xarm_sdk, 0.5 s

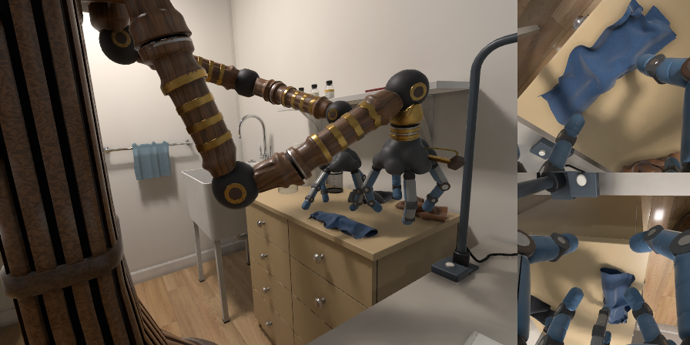R 615 -408 269, 21 13 -97, -67 74 -5, 89, tips 0 -54 179, 54 0 179, 0 54 179, -54 0 179. L 629 -191 225, 0 0 -100, 1 100 0, 97, tips 0 65 179, 145 0 158, 0 -51 179, -146 0 157. Base. Camera 0 -781 494, 48 86 -18, 86 -50 -7
right.set_servo_cartesian([614.5, -408.4, 269.3, -177.3, 14.0, -136.9])
right.set_gripper_position(388)
right.move_thumb(0.0, -54.4, 179.2)
right.move_index(54.5, 0.0, 178.8)
right.move_middle(0.3, 54.5, 179.3)
right.move_ring(-54.4, -0.1, 179.1)
left.set_servo_cartesian([629.2, -191.5, 225.4, 179.8, -0.3, 179.6])
left.set_gripper_position(420)
left.move_thumb(0.0, 65.1, 179.0)
left.move_index(145.5, -0.3, 157.7)
left.move_middle(0.2, -51.2, 178.8)
left.move_ring(-145.7, -0.1, 157.4)
base.move(0.0, 0.0, 0.0)

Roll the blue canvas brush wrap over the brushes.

right.move_thumb(0.0, -54.5, 179.2)
right.move_index(54.6, 0.0, 178.7)
right.move_middle(0.3, 54.6, 179.2)
right.move_ring(-54.5, -0.1, 179.0)
left.set_gripper_position(266)
left.move_thumb(0.0, 41.4, 179.0)
left.move_index(145.8, -0.3, 157.4)
left.move_middle(0.2, -37.6, 178.9)
left.move_ring(-145.5, -0.2, 157.5)
base.move(0.2, -0.1, 0.0)
